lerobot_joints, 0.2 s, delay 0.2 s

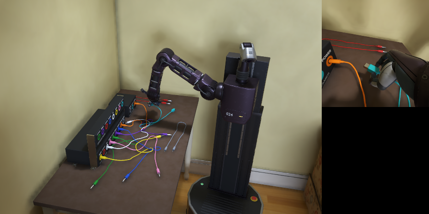R joints -6 126 -87 114 -91 39 22, -38 -575 62, -10 -43 -90, -97 24 -1, 5, tips 14 26 91, 15 50 92, 5 38 53, -9 36 47, -18 35 43. Torso joints 577. Base. Camera 1624 171 1054, -81 -33 -48, -38 92 1
{"j1.pos": -5.9, "j2.pos": 126.4, "j3.pos": -86.7, "j4.pos": 114.1, "j5.pos": -91.0, "j6.pos": 38.9, "j7.pos": 22.0, "grip.pos": 7, "thumb_x.pos": 14.5, "thumb_y.pos": 26.0, "thumb_z.pos": 90.6, "index_x.pos": 15.1, "index_y.pos": 50.0, "index_z.pos": 92.3, "middle_x.pos": 5.5, "middle_y.pos": 37.9, "middle_z.pos": 52.7, "ring_x.pos": -8.5, "ring_y.pos": 35.8, "ring_z.pos": 46.9, "little_x.pos": -18.4, "little_y.pos": 34.9, "little_z.pos": 42.5, "t1.pos": 576.8, "forward.pos": 0.0, "left.pos": 0.0, "turn_left.pos": 0.0}

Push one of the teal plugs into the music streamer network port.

{"j1.pos": -6.3, "j2.pos": 125.0, "j3.pos": -88.6, "j4.pos": 113.5, "j5.pos": -112.4, "j6.pos": 33.9, "j7.pos": 26.9, "grip.pos": 0, "thumb_x.pos": 16.5, "thumb_y.pos": 44.0, "thumb_z.pos": 80.6, "index_x.pos": 19.1, "index_y.pos": 32.7, "index_z.pos": 80.8, "middle_x.pos": 5.5, "middle_y.pos": 37.9, "middle_z.pos": 52.6, "ring_x.pos": -8.4, "ring_y.pos": 35.8, "ring_z.pos": 46.7, "little_x.pos": -18.1, "little_y.pos": 34.9, "little_z.pos": 42.4, "t1.pos": 576.7, "forward.pos": 0.0, "left.pos": 0.0, "turn_left.pos": 0.0}
